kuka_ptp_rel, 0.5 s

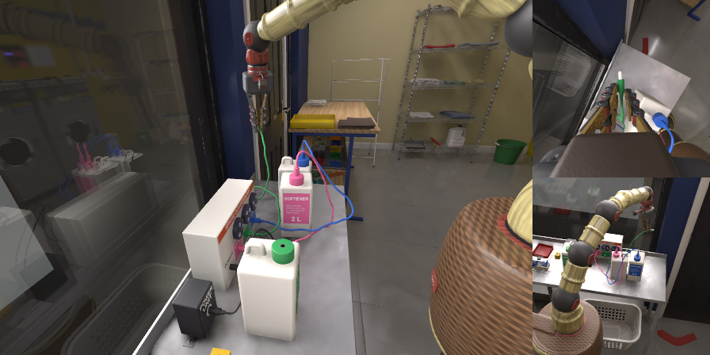R joints 14 34 17 58 -8 63 40, 781 -218 319, 13 -16 -98, -78 -63 0, 14. Torso joints 296. Camera 383 574 539, 39 -81 -44, -91 -41 -5

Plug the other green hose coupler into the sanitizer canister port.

PTP_REL {A1 -5.43, A2 -8.80, A3 -1.06, A4 4.90, A5 0.95, A6 4.74, A7 -5.57}
GRIP(0.2)
